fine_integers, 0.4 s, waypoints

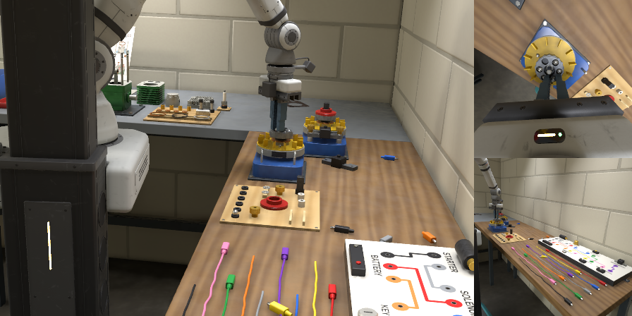R 322 -427 114, 0 -1 -100, -81 -59 0, 12. Base. Camera -1195 -299 473, 96 -2 -28, -1 -100 4
32238,-42726,11391,27963,-14225,73,1197,0,0,0

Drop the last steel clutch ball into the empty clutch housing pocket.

32034,-42666,12039,27959,-14227,87,1668,-19,0,-1
